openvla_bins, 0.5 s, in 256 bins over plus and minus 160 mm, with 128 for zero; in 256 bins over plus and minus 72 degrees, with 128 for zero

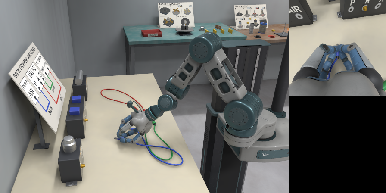R -104 173 1233, -76 56 31, 48 17 86, 5, tips 0 -6 156, 10 0 158, 0 18 156, -19 0 156. Base. Camera 747, 0 -89 -45

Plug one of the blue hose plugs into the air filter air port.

120 105 71 127 120 127 0 128 128 128 128 128 128 128 128 128 128 128 128 128 128 128
